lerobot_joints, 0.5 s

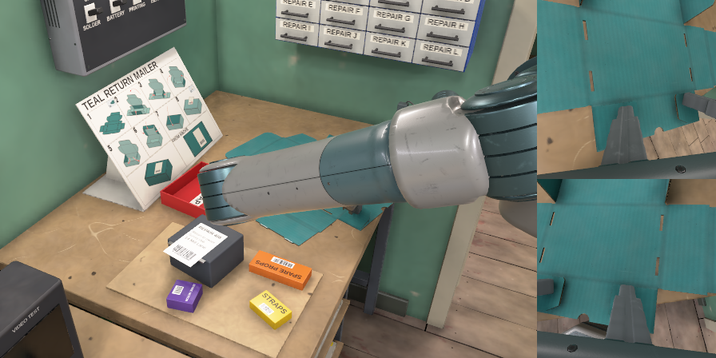R joints 11 34 -24 115 38 -81 29, 541 -234 25, 35 26 -90, 13 -97 -22, 0. L joints 60 18 -101 105 33 -57 114, 518 -96 24, 31 -42 -85, 13 -87 47, 0. Torso joints 841. Base. Camera -111 738 794, 63 -54 -56, -65 -76 2
{"right_j1.pos": 10.7, "right_j2.pos": 34.2, "right_j3.pos": -24.1, "right_j4.pos": 114.6, "right_j5.pos": 38.1, "right_j6.pos": -81.0, "right_j7.pos": 29.1, "right_grip.pos": 0, "left_j1.pos": 59.7, "left_j2.pos": 18.0, "left_j3.pos": -100.5, "left_j4.pos": 105.4, "left_j5.pos": 33.1, "left_j6.pos": -57.3, "left_j7.pos": 113.7, "left_grip.pos": 0, "t1.pos": 841.4, "forward.pos": 0.0, "left.pos": 0.0, "turn_left.pos": 0.0}

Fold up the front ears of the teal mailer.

{"right_j1.pos": 13.2, "right_j2.pos": 39.7, "right_j3.pos": -19.7, "right_j4.pos": 120.5, "right_j5.pos": 43.2, "right_j6.pos": -87.1, "right_j7.pos": 31.6, "right_grip.pos": 0, "left_j1.pos": 67.2, "left_j2.pos": 22.3, "left_j3.pos": -99.7, "left_j4.pos": 116.0, "left_j5.pos": 41.3, "left_j6.pos": -65.7, "left_j7.pos": 114.3, "left_grip.pos": 0, "t1.pos": 840.2, "forward.pos": 0.0, "left.pos": 0.2, "turn_left.pos": 0.0}
